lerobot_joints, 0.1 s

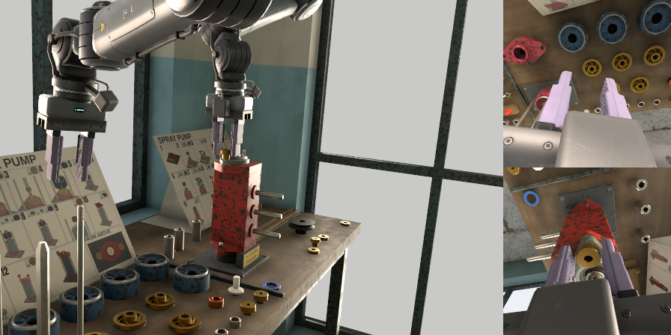R joints 61 30 -111 115 -67 -37 63, 252 -117 284, 0 0 -100, 94 33 0, 34. L joints -43 6 -2 127 9 -81 -7, 200 276 276, 6 7 -100, -7 -99 -7, 36. Torso joints 737. Base. Camera -564 612 452, 70 -69 -18, -69 -72 7
{"right_j1.pos": 61.3, "right_j2.pos": 29.5, "right_j3.pos": -111.0, "right_j4.pos": 115.0, "right_j5.pos": -67.1, "right_j6.pos": -37.0, "right_j7.pos": 62.9, "right_grip.pos": 36, "left_j1.pos": -43.0, "left_j2.pos": 6.1, "left_j3.pos": -2.1, "left_j4.pos": 127.3, "left_j5.pos": 8.6, "left_j6.pos": -81.3, "left_j7.pos": -6.8, "left_grip.pos": 38, "t1.pos": 736.7, "forward.pos": 0.0, "left.pos": 0.0, "turn_left.pos": 0.0}

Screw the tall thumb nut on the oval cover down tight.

{"right_j1.pos": 64.8, "right_j2.pos": 28.2, "right_j3.pos": -115.0, "right_j4.pos": 115.5, "right_j5.pos": -64.6, "right_j6.pos": -35.4, "right_j7.pos": 39.4, "right_grip.pos": 36, "left_j1.pos": -43.0, "left_j2.pos": 6.1, "left_j3.pos": -2.1, "left_j4.pos": 127.5, "left_j5.pos": 8.6, "left_j6.pos": -81.4, "left_j7.pos": -6.8, "left_grip.pos": 38, "t1.pos": 735.8, "forward.pos": 0.0, "left.pos": -0.1, "turn_left.pos": 0.0}
